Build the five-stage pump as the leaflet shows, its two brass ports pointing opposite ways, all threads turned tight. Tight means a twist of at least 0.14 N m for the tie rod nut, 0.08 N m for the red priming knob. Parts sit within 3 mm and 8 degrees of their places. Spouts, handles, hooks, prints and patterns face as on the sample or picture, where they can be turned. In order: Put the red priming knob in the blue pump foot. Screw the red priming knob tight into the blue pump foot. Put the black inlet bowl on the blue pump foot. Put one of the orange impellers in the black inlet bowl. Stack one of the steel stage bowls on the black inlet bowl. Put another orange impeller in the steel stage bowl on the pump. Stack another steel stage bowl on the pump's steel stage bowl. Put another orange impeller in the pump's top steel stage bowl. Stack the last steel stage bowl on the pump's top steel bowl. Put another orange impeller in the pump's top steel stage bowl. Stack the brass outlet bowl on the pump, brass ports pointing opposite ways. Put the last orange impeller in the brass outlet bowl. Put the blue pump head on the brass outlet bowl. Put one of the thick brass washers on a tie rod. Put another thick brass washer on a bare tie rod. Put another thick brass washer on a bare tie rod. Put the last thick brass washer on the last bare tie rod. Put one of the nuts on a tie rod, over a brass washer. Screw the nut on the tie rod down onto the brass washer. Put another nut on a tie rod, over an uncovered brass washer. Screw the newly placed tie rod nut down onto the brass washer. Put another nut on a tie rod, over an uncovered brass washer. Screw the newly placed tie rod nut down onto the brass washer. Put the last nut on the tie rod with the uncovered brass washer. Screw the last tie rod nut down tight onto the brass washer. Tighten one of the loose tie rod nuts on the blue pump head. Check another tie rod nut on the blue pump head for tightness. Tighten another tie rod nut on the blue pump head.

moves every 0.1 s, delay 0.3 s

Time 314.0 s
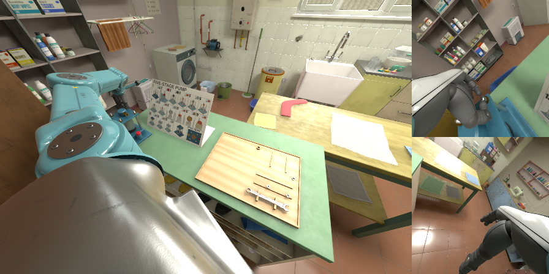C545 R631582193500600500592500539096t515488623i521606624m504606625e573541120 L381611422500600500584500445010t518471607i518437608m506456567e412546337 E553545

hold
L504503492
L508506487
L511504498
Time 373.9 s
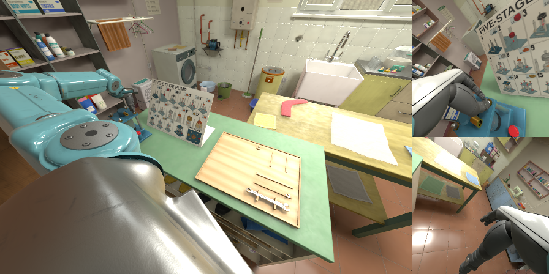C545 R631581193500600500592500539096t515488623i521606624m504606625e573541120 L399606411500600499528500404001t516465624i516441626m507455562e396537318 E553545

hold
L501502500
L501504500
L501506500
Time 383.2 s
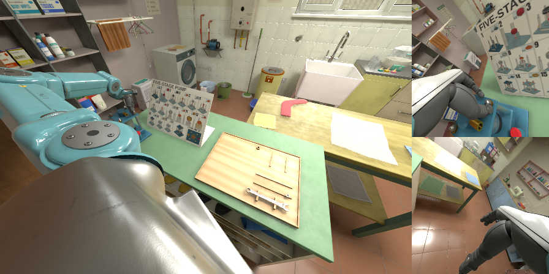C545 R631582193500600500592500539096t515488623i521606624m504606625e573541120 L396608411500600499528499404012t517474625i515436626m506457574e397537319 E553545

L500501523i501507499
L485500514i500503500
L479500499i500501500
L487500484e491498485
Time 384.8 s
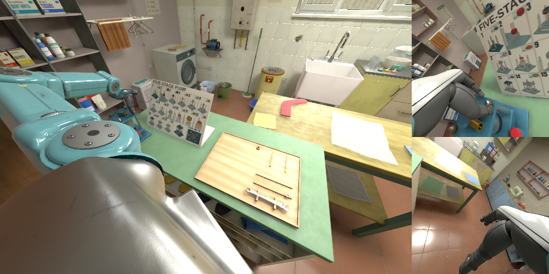C545 R631582193500600500592500539096t515488623i521606624m504606625e573541120 L396608411500600499528499404013t517474625i515435625m506457574e397537319 E553545

L500501522
L485500514
L480500499
L487500484
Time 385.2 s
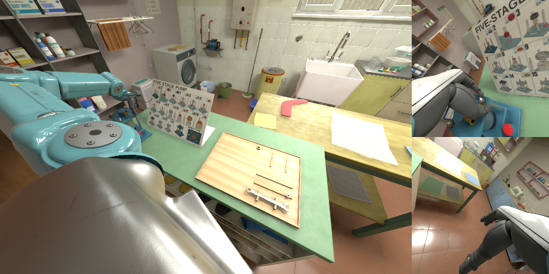C545 R631581192500600500592500539096t515488623i521606624m504606625e573541120 L402608410500600499528500404011t515471624i515434626m506457574e397536319 E553545

L499500477t495495499
L515500486e494497489
L520500500t500499500
L514501516
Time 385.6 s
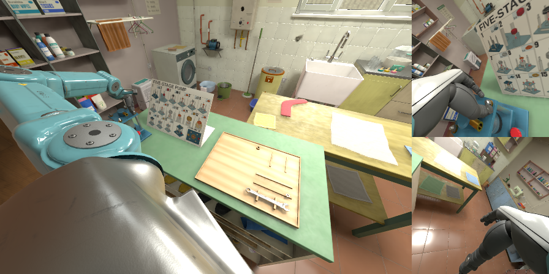C545 R631582193500600500592500539096t515488623i521606624m504606625e573541120 L396608411500600499528499404012t516474625i515435625m506457574e397536319 E553545

L500501522i501506499
L485500514
L480500501i500501500
L490499491i500499500
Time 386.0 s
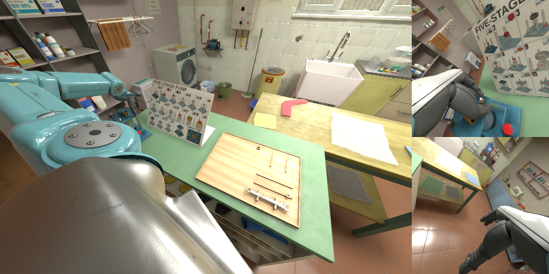C545 R631581192500600500592500539096t515488623i521606624m504606625e573541120 L402608410500600500528500404011t515471624i515434626m506457574e397536319 E553545

L502500489t494495499i500499500
L508501493t497495499
L505500497t499499500
hold
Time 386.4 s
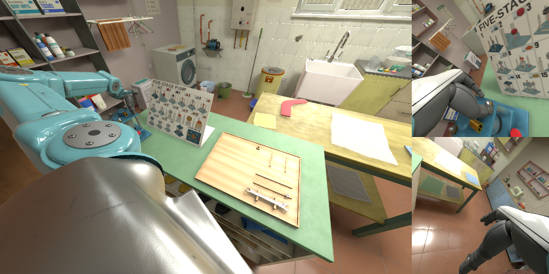C545 R631581193500600500592500539096t515488623i521606624m504606625e573541120 L397608412500600499528499404013t517475625i515436625m506457574e397536320 E553545

L500500499t501501500
hold
hold
hold
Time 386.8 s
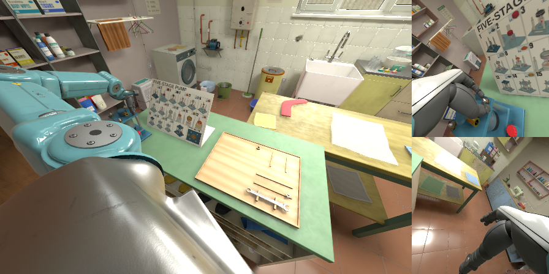C545 R631581193500600500592500539096t515488623i521606624m504606625e573541120 L399608410500600500528500404010t514471625i515435625m506457574e397535319 E553545

L497500494
L496500489
L505500493
L516500502i500503500
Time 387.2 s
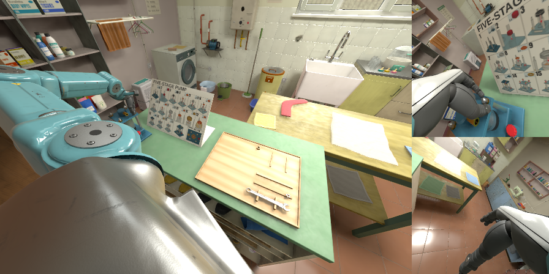C545 R631581192500600500592500539096t515488623i521606624m504606625e573541120 L399608410500600499528500404011t515471624i515435625m506457574e397535319 E553545

L512501515i500506499
L499500522i501507499
L485500515i500503499
L480500500i500500499
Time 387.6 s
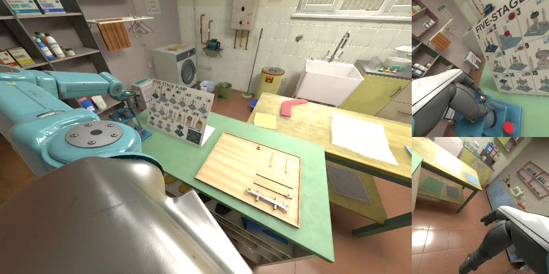C545 R631581192500600500592500539096t515488623i521606624m504606625e573541120 L402608409500600500528500404012t515471624i515432626m506457574e396534317 E553545

L487500484i500499500
L500500477t495494499
L515500486e494497489
L520500501t499499500
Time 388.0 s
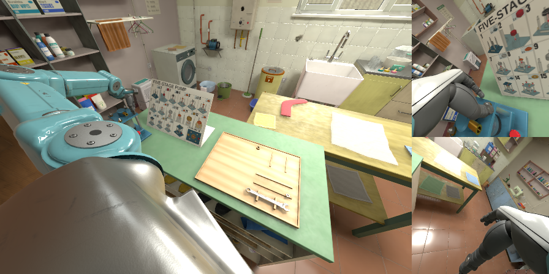C545 R631581193500600500592500539096t515488623i521606624m504606625e573541120 L397608412500600499528499404014t518476625i515436625m506457574e398536321 E553545

L514501516
L500501522i500506499
L485499514i500502500
L480500501
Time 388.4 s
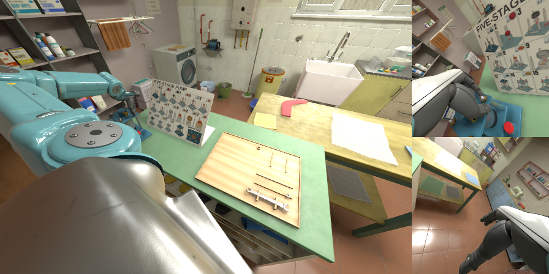C545 R631581192500600500592500539096t515488623i521606624m504606625e573541120 L402608409500600500528500404012t515471624i515432626m506457574e396535317 E553545

L490500491t498497499
L501501488t494494499
L508501493t497495499
L505500497t500499500
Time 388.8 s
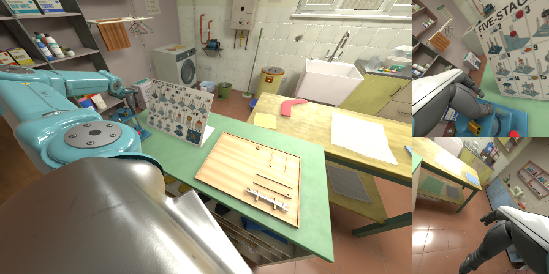C545 R631581193500600500592500539096t515488623i521606624m504606625e573541120 L397608413500600499528499404015t518476625i515435626m506457574e398536322 E553545

hold
hold
hold
L500488500
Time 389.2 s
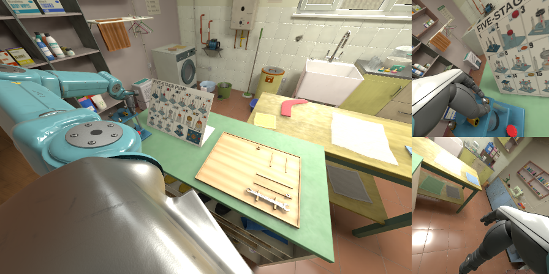C545 R631581192500600500592500539096t515488623i521606624m504606625e573541120 L399608410500600500528500404009t514470624i515435626m506457574e397535319 E553545

L503476499
L512469493
L523470487500501500500
L536484481500502500500
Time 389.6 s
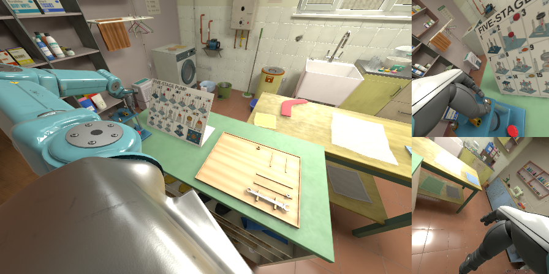C545 R631581192500600500592500539096t515488623i521606624m504606625e573541119 L399605410500600500528500404010t515471624i515435626m506457574e397534318 E553545

L545501476500503500500e496496491
L549509474500503500500e498500496
L549510474500503500500e500501500
L549511474499503499500e501502503
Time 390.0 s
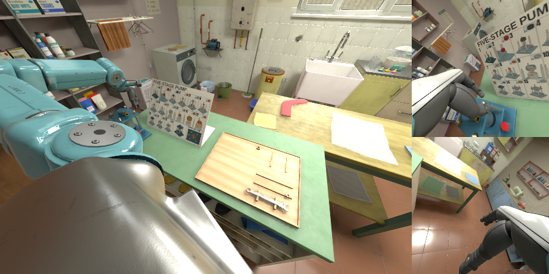C545 R631581192500600500592500539096t515488623i521606624m504606625e573541120 L411596404499600500526500403010t515471624i515435626m506457574e395530314 E553545

L550511474499503499500e503505508
L550510474499503500500
L549510474500503500500
L549510473500503499500
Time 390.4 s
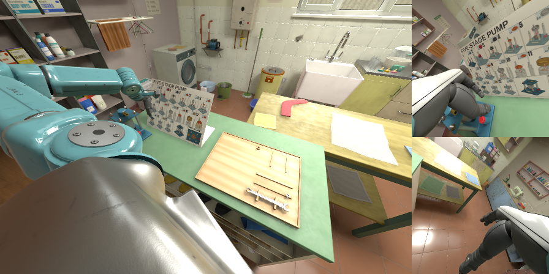C545 R631581193500600500592500539096t515488623i521606624m504606625e573541120 L432600393500600500522500402010t515471624i515435626m506457574e394530313 E553545

L549510473499503499500
L549510474499503500500
L549510474
L550510474500502500500
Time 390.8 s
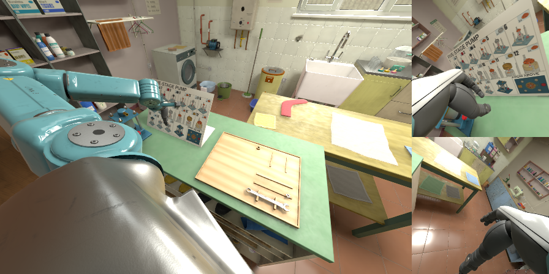C545 R631582193500600500592500539096t515488623i521606624m504606625e573541120 L453604382500600500518500402010t515471624i515435626m506457574e397532319 E553545

L550510474500503500500
L549510474500503500500
L549510474499503500500
L549510474499503500500
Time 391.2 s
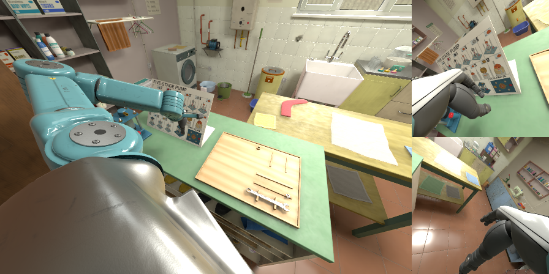C545 R631582193500600500592500539096t515488623i521606624m504606625e573541120 L474609370500600500514500401010t515471624i515435626m506457574e406537332 E553545

L549510473500503500500
L550510473500503500500e557521524
L550510474500503500500
L550510474500503500500
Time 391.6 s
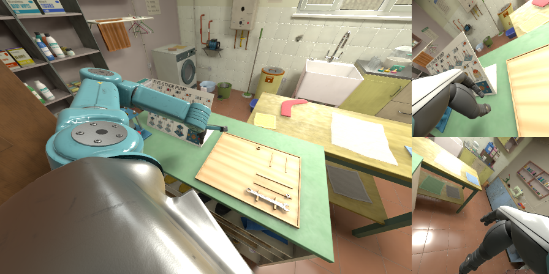C545 R631582193500600499592500539096t515488623i521606624m504606625e573541120 L495613359499600500510500400010t515471624i515435626m506457574e424546346 E553545

L549511473500503499500
L549510474500503499500
L549509474500503500500e558515495
L549510473500503500500e557513491
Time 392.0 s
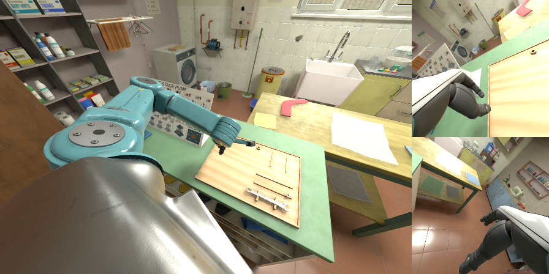C545 R631581192500600499592500539096t515488623i521606624m504606625e573541120 L515617348499600500506500400010t515471624i515435626m506457574e450555354 E553545

L550510473500503499500e556507487
L549510473499503500500e554503484
L549509474500503500500e551503480
L549510474500503499500e547506476
